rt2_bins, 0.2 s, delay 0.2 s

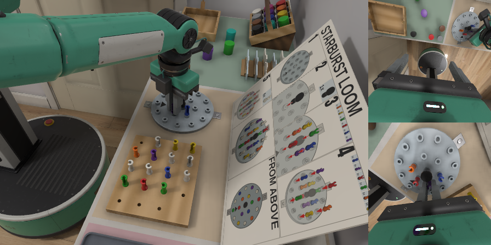R 644 -84 834, 1 1 -100, 88 -48 0, 11. L 551 155 1119, 0 0 -100, 0 -100 0, 110. Camera 756 -556 1302, -12 67 -73, 98 22 4

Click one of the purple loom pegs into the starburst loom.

0 128 128 128 128 128 128 204 128 128 128 128 128 128 0
